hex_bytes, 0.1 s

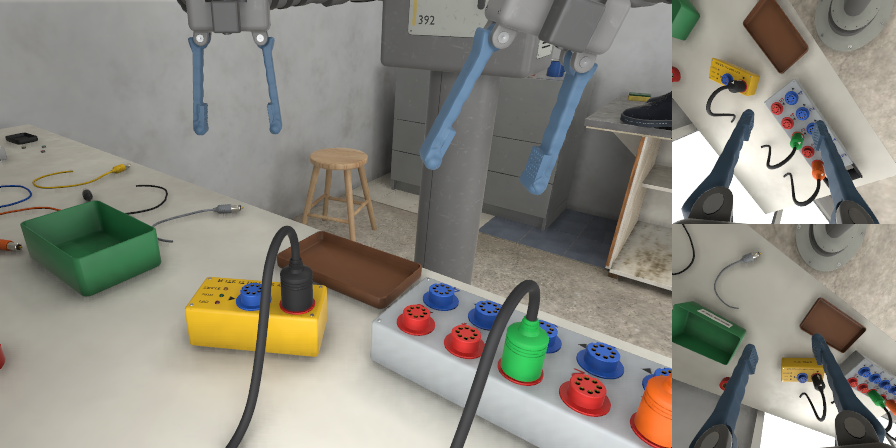R -135 157 663, 1 100 -6, 100 0 6, 86. L 143 142 440, -26 96 5, 96 26 7, 92. Camera 364, 0 43 91, 100 0 0

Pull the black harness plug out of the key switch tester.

6E478A87F80F7D55DF4E783A7228A38E789F5F28C0
